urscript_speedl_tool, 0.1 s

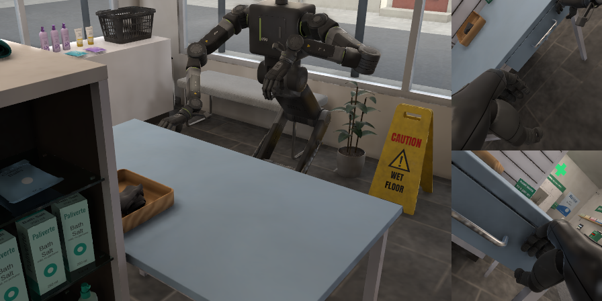R -250 834 1941, -34 82 -46, -48 -58 -66, 30, tips 15 24 124, 21 69 125, 4 68 125, -13 70 121, -28 72 109. L 204 626 1962, 7 100 5, 81 -9 58, 61, tips 15 -9 124, 21 -84 126, 4 -85 125, -13 -85 122, -28 -87 109. Base. Camera 1557, 0 41 91, 100 0 0

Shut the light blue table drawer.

speedl(in_tool([0.000, 0.000, 0.000, 0.00, 0.00, 0.00]), a=5) # right
rq_move(172) # right
set_thumb([0.000, 0.000, 0.000]) # right
set_index([0.000, 0.000, 0.000]) # right
set_middle([0.000, 0.000, 0.000]) # right
set_ring([0.000, 0.000, 0.000]) # right
set_little([0.000, 0.000, 0.000]) # right
speedl(in_tool([0.001, 0.004, -0.001, 0.00, 0.00, 0.00]), a=5) # left
rq_move(94) # left
set_thumb([0.000, 0.000, 0.000]) # left
set_index([0.000, 0.000, 0.000]) # left
set_middle([0.000, 0.000, 0.000]) # left
set_ring([0.000, 0.000, 0.000]) # left
set_little([0.000, 0.000, 0.000]) # left
set_base([0.000, 0.000, 0.00])
